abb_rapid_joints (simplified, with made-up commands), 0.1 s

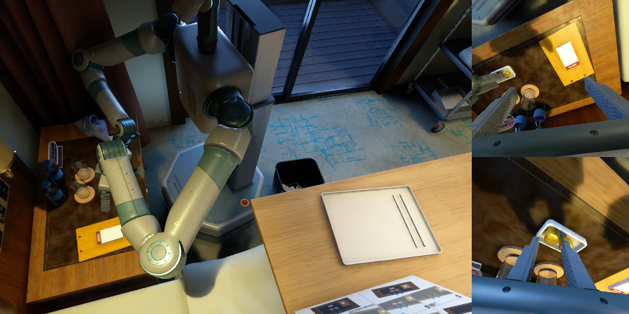R joints 60 34 -110 124 18 -77 95, 475 -109 534, 46 10 -88, -20 98 0, 41. L joints 78 40 -84 133 68 -88 63, 496 122 761, 23 -12 -96, 48 88 0, 124. Torso joints 545. Base. Camera 424 734 1769, -34 -45 -83, -87 49 9
T_ROB_R: MoveAbsJ [59.6,34.3,-109.9,124.1,18.2,-77.4,94.5], v10, fine, tool0;
T_ROB_R: g_MoveTo 41.5;
T_ROB_L: MoveAbsJ [77.8,40.1,-84.4,133.0,67.5,-87.8,63.2], v10, fine, tool0;
T_ROB_L: g_MoveTo 123.8;
Set_torso [545.3];
Set_base [0.0,0.0,0.0];

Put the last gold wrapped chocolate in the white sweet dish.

T_ROB_R: MoveAbsJ [60.0,34.5,-109.7,125.1,18.6,-78.1,94.5], v40, fine, tool0;
Set_base [0.0,-0.1,0.0];
